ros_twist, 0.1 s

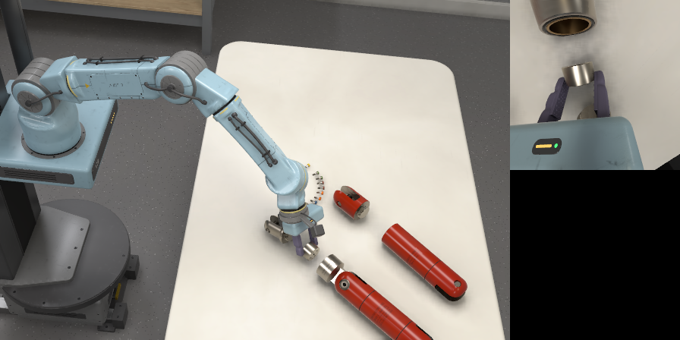R 740 -278 33, 28 -39 -88, -66 -74 12, 40. Base. Camera 627 -1206 1317, -1 67 -74, 99 8 6

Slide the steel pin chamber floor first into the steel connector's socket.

twist: {linear: {x: 0.027, y: -0.028, z: 0.001}, angular: {x: 0.34, y: -0.28, z: 0.01}}
gripper: {position: 0.031}
cmd_vel: {linear: {x: 0.000, y: 0.000}, angular: {z: 0.00}}
